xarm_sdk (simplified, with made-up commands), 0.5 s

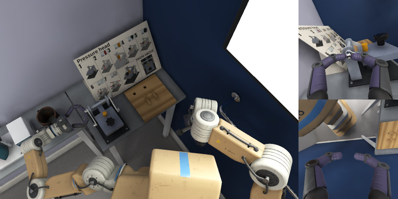R 279 2 1131, -4 0 -100, 71 71 -3, 28, tips 0 -23 130, 0 22 131. L 291 505 954, 81 -59 0, -57 -78 -25, 11, tips 0 15 128, 0 -13 129. Base. Camera -39 74 2080, 39 13 -91, 31 -95 0
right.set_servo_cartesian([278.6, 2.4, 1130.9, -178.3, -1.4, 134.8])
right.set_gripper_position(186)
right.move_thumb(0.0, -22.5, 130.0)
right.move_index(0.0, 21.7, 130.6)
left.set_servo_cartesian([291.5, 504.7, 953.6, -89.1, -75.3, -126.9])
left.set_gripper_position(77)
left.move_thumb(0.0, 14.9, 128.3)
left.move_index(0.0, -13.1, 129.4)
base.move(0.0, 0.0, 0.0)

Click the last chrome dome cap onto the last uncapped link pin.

right.set_servo_cartesian([278.7, 1.5, 1130.9, -178.3, -1.5, 134.8])
right.set_gripper_position(189)
right.move_thumb(0.0, -22.9, 129.9)
right.move_index(0.0, 22.1, 131.0)
left.set_servo_cartesian([304.3, 494.1, 954.1, -89.1, -75.1, -127.1])
left.set_gripper_position(0)
left.move_thumb(0.0, 0.9, 121.3)
left.move_index(0.0, 9.0, 116.3)
base.move(-0.1, 0.0, 0.0)
